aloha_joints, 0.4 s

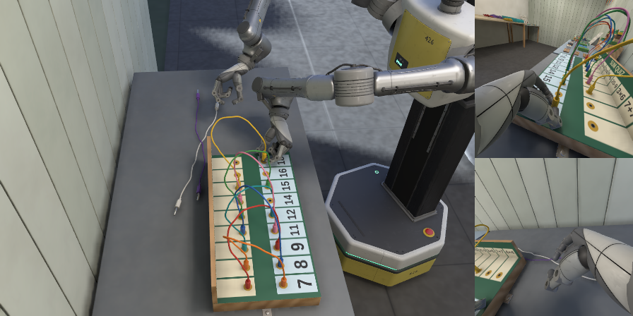R joints 92 69 -106 104 -146 22 -42, 694 -204 121, 24 67 -70, 94 -35 0, 11, tips 16 31 122, 18 70 124, 6 47 80, -11 43 71. L joints 94 10 -104 67 -113 104 17, 664 29 53, 68 20 -70, 27 -96 -1, 0, tips 18 -40 120, 19 -62 121, 7 -47 69, -11 -45 62. Torso joints 644. Base. Camera 1118 920 1056, -27 -66 -71, -93 37 0
[1.644, 0.172, -1.817, 1.163, -1.975, 1.810, 0.305, 0.00, 0.018, -0.040, 0.120, 0.019, -0.062, 0.121, 0.007, -0.047, 0.069, -0.011, -0.045, 0.062, 1.601, 1.212, -1.848, 1.809, -2.557, 0.381, -0.739, 0.11, 0.016, 0.031, 0.122, 0.018, 0.070, 0.124, 0.006, 0.047, 0.080, -0.011, 0.043, 0.071, 0.644, 0.000, 0.000, 0.000]

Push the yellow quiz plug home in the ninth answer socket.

[1.632, 0.166, -1.823, 1.154, -1.978, 1.801, 0.303, 0.00, 0.023, -0.075, 0.101, 0.026, -0.029, 0.098, 0.007, -0.048, 0.067, -0.011, -0.047, 0.060, 1.604, 1.211, -1.851, 1.807, -2.553, 0.379, -0.740, 0.11, 0.016, 0.032, 0.122, 0.018, 0.070, 0.124, 0.006, 0.047, 0.079, -0.011, 0.043, 0.071, 0.643, 0.000, 0.000, 0.000]
